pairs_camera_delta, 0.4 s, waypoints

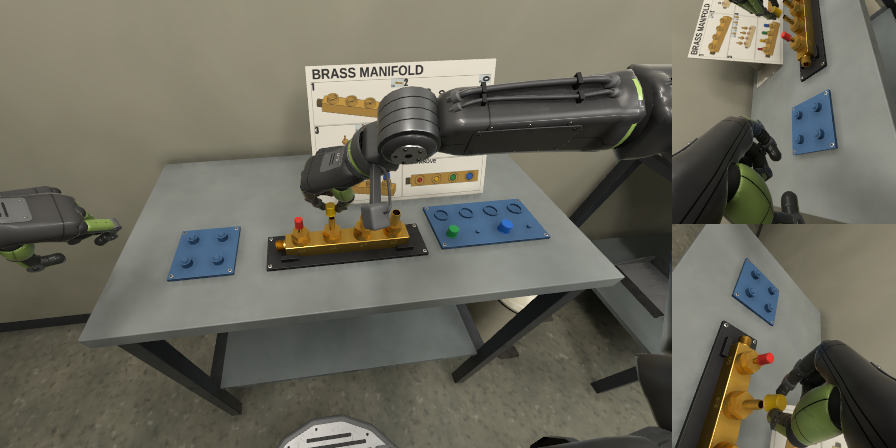R -10 -33 494, 8 39 92, -98 -16 16, 5, tips 15 33 124, 16 61 125, 7 45 62, -10 42 56, -22 42 51. L -368 40 405, -23 41 88, -80 44 -42, 22, tips 17 -21 106, 17 -73 107, 6 -43 74, -10 -40 66, -21 -39 60. Base. Head -7 47. Camera 1347, 0 -68 -74

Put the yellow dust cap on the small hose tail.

R: position x=+0 y=+3 z=+2 rotation rx=-0.1 ry=-0.3 rz=+0.2 grip=-5 thumb thumb_x=+1 thumb_y=+10 thumb_z=-3 index index_x=+1 index_y=-10 index_z=-3 middle middle_x=+0 middle_y=+0 middle_z=+0 ring ring_x=+0 ring_y=+0 ring_z=+0 little little_x=+1 little_y=-1 little_z=+1 | L: position x=+0 y=+0 z=+0 grip=+1 thumb thumb_x=+0 thumb_y=+0 thumb_z=+0 index index_x=+0 index_y=+0 index_z=+0 middle middle_x=+0 middle_y=+0 middle_z=-1 ring ring_x=+0 ring_y=+0 ring_z=+0 little little_x=+0 little_y=+0 little_z=+0 | base forward=+0 left=+0 turn_left=+0.0 | head pan=-0.1 tilt=+0.0
